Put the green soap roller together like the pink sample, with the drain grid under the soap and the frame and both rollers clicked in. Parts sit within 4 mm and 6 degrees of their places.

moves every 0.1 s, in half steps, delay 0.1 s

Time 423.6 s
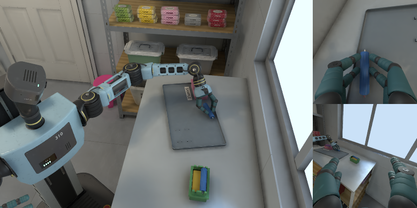C544 R416664314594507533534478408112t519434631i519566631m481566631r481434631e331728306 L562734480534579449406524475016t519516631i519484631m481481632r481518632e468701511

L480434448501510494500m500504499
L474434417502512492500r500496499
L468444393501514490500m500504498
L463454379501516490500
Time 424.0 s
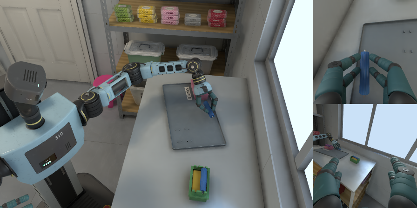C544 R416664314594507533534478408112t519434631i519566631m481566631r481434631e331728306 L559724469534579448406528481016t519516631i519484631m481482632r481518632e467701511

L460464372501516490500m500505498r500496498
L459470370501516490500
L459476368501516490500r500495498
L458480367501516490500
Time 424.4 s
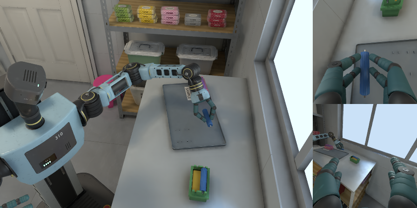C544 R416664314594507533534478408112t519434631i519566631m481566631r481434631e331728306 L552719447534577446407534489016t519516631i519484631m481482631r481518631e469700510

L459482370499516489500m500505498
L459484368499516489500
L459488368499516489500
Re500500500 L459490368501516490500r500494498e538488458
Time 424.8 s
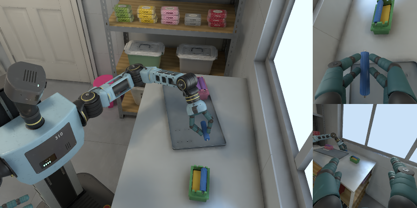C544 R415664314594507533534478408112t519434631i519566631m481566631r481434631e331728306 L546716426534575443408539497016t519516631i519484631m481483631r481518631e473700505

L459494368498518491500m500505498
L459494370499518489500
L459498370499516489500
L459502370499516489500m500506499r500494498
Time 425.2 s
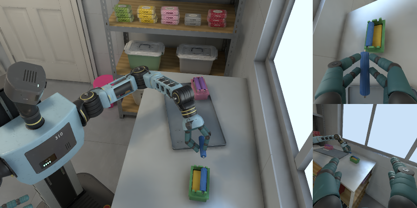C544 R415664314594507533534478408112t519434631i519566631m481566631r481434631e331728306 L540716404532573440411545506016t519516631i519484631m481483631r481518631e480697497

L460506372498514491500r500493498
L464512381498514491500
L469518401498512493500
L477522430498510493500e519494457
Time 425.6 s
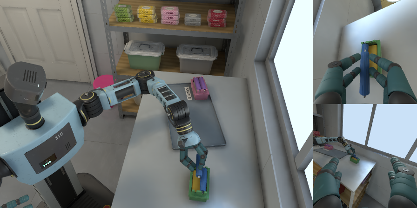C544 R415664314594507533534478408112t519434631i519566631m481566631r481434631e331728306 L534717384531572438414549513016t519516631i519484631m481483631r481517631e486696486

L484520457m500507498
hold
Lr500493498
hold
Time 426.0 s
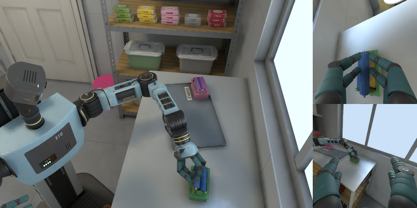C544 R415664314594507533534478408112t519434631i519566631m481566631r481434631e331728306 L532720378531570436415550515016t519516631i519484631m481483631r481517631e487696483

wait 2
Lm500508498r500492498
hold
L499500504m500508497
Lr500492497
hold
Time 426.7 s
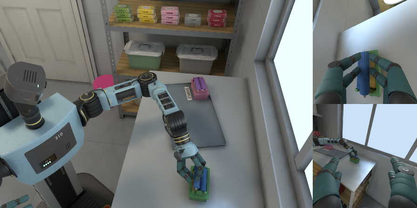C544 R415664314594507533534478408112t519434631i519566631m481566631r481434631e331728306 L532720378531570436415550515016t519516631i519484631m481483631r481517632e487696484

L500498502
hold
Lr500491497
hold
L498502501
L498506501502500499500
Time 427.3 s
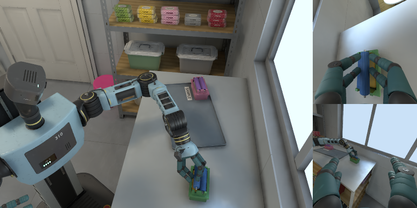C544 R415664314594507533534478408112t519434631i519566631m481566631r481434631e331728306 L532720379531570436415550515016t519516631i519484631m481483631r481517631e487696484

L498514501
L498516501
L498518501m500508497
L500516502
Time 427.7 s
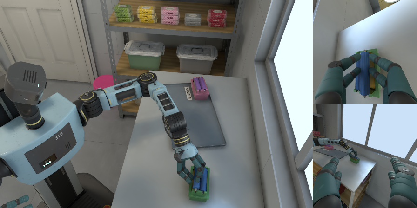C544 R415664314594507533534478408112t519434631i519566631m481566631r481434631e331728306 L532723379531571437415551515016t519516631i519484631m481483631r481517631e487696484

L498510501t500505501i500495500m500503498r500495497
L498502501m500502498r500496497
L496496501t500509500i500491500m500497498r500502497
Lm500496498r500503498
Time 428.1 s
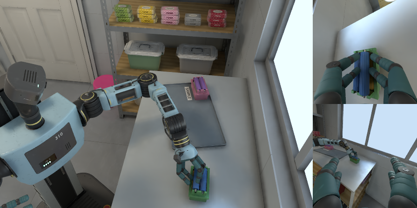C544 R415664314594507533534478408112t519434631i519566631m481566631r481434631e331728306 L532724379531571437415551515026t519521631i519479631m481481630r481518630e487697484

Lm500495499r500505499
Lm500495501r500506501
Lm500496502r500506502
hold
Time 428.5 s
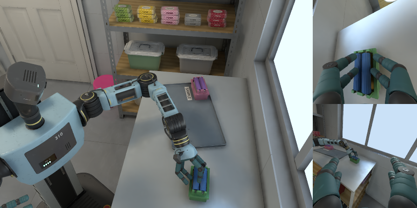C544 R415664314594507533534478408112t519434631i519566631m481566631r481434631e331728306 L532724379531571437415551515035t519526631i519474631m481476630r481523630e487697484

Lm500498501
Lr500501501
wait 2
L502486500503500511500
L504476501505500522500
L508474500506500533500
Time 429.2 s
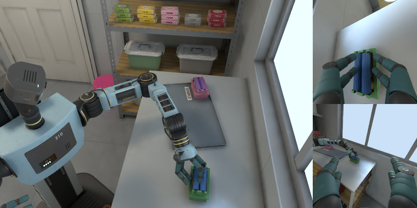C544 R415664314594507533534478408112t519434631i519566631m481566631r481434631e331728306 L532723379529572437414548515035t519526631i519474631m481475631r481526631e488696482

L509482498507500539500t500499500i500501500m500501500r500499500
L509488498508498543500t500493498i500511497m500511497r500489497
L509492498506498543500t500497500i500503500m500503500r500497500
L504494499505498530500t500491498i500515496m500514496r500486496
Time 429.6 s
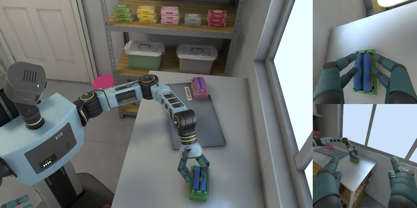C544 R415664314594507533534478408112t519434631i519566631m481566631r481434631e331728306 L533720378513579441405528517028t519522630i519478630m481479630r481521630e490694475

L502496500502500517500t500501501i500498501m500497501r500503501
hold
Lt500497502i500501502m500501502r500499502
Lt500490501i500506501m500509501r500491501
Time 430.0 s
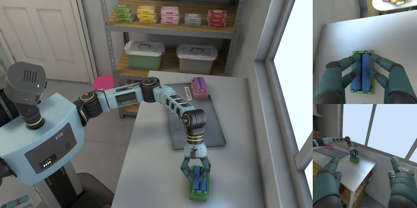C544 R415664314594507533534478408112t519434631i519566631m481566631r481434631e331728306 L534720378504581442403517517025t519521631i519480631m481480630r481520630e490694472

Lt500497499i500505499m500504499r500495499
Lt500487495i500521492m500520492r500480492
Lt500496498i500505498m500505498r500495498
Lt500486495i500518492m500519492r500481492
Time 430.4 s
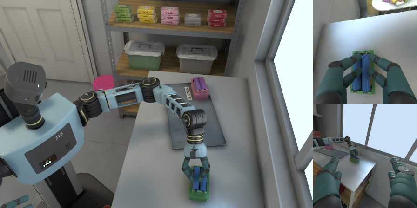C544 R415664314594507533534478408112t519434631i519566631m481566631r481434631e331728306 L534720378504581442403517517002t519511629i519492628m481492628r481508628e490694472

Lt500501503i500495504m500496504r500504504
Lt500496499i500508497m500508497r500492497
Lt500503502i500495503m500496503r500504503
hold
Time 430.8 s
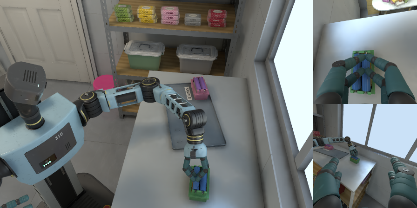C544 R415664314594507533534478408112t519434631i519566631m481566631r481434631e331728306 L534720378504581442403517517000t519508630i519495629m481493629r481506629e490694472

L498500501r500504502
L498510501t500501501
L498520501
L498524500
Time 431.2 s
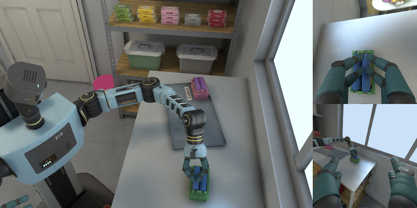C544 R415664314594507533534478408112t519434631i519566631m481566631r481434631e331728306 L534721378504581442403517517004t519510631i519490631m481490631r481510631e490694473

L498520500
L498518500
L500518498
L500518498
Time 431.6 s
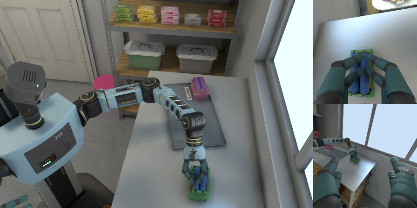C544 R415664314594507533534478408112t519434631i519566631m481566631r481434631e331728306 L533723378505581442403518517004t519510631i519490631m481489631r481510631e490695473

hold
hold
L502490500
L497462505499500504500t500506500i500493500m500495500r500507501
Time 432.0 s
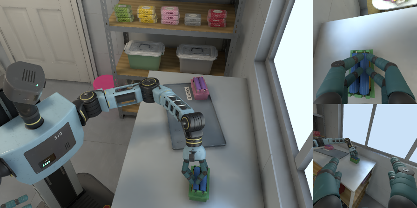C544 R415664314594507533534478408112t519434631i519566631m481566631r481434631e331728306 L533723378505581442403518517004t519510631i519490631m481489631r481510631e490695473

L474434520498500510500t500518500i500481500m500480500r500522500
L444412541494500515500t500529500i500471500m500468499r500533499
L419410560493502519500t500532500i500467500m500467500r500534499e481482557
L406416569493502519500r500522500e474484570
